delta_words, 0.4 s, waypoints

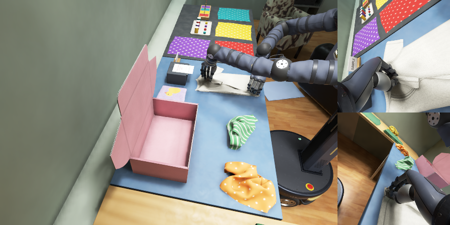R 473 765 859, -6 98 -20, -28 -21 -93, 0, tips 14 42 123, 21 57 126, 3 56 124, -13 56 122, -30 60 111. L 236 762 968, 0 98 -21, -3 -21 -98, 2, tips 14 -40 123, 21 -56 126, 4 -57 126, -13 -58 122, -30 -60 111. Base. Camera 1588, 0 73 68, 100 1 0

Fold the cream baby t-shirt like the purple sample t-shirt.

R right 4 up 1 away 17 tipaway 1 open 38t501478502i500517499m502517501r501517499l503515499 L right 5 up 1 away 19 tipaway 1 open 35t501518501i500483499m500485499r501485499l502486499 B500500500
